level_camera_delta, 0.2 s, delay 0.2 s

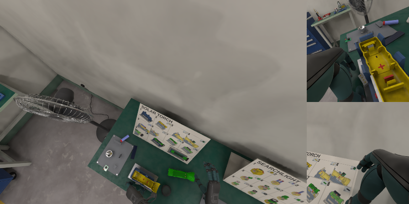R 239 763 -75, -19 64 74, 38 -65 66, 80, tips 15 -1 124, 21 94 125, 4 95 125, -12 95 122. L -102 971 -174, 8 97 21, 93 0 -38, 27, tips 16 -18 107, 16 -76 107, 6 -44 75, -10 -40 66. Base. Head 6 69. Camera 1789, 0 93 36, 100 0 0

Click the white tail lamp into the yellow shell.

R500500500500500500499t500500500i500500500r500500500 L503507508500501500499t501500500i500500500m500500500r500500500 B500500500 E500500
